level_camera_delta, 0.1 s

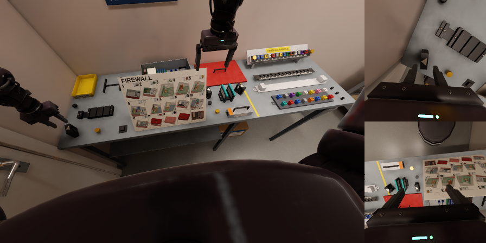R 121 327 440, 0 100 0, -99 0 -17, 110. L -612 551 298, 0 100 0, 83 0 55, 41. Base. Camera 667, 0 87 49, 100 0 0

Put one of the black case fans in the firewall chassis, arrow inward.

R500501501 L498520500500501500500 B500500500
